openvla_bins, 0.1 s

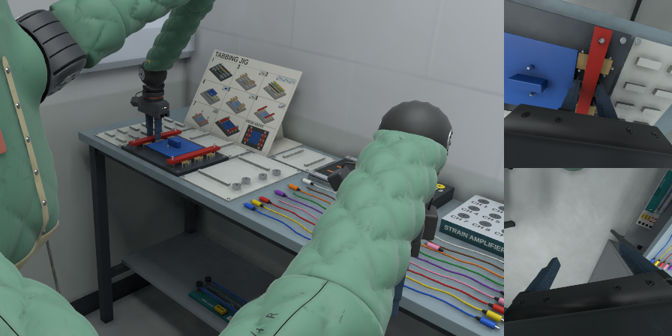R 186 153 758, -6 92 39, 19 -38 91, 110. L -324 -110 1837, -6 92 39, -72 -31 62, 30. Base. Camera 1500, 5 -92 -39

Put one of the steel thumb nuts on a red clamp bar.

128 128 128 128 128 128 255 128 123 126 128 128 128 89 128 128 128
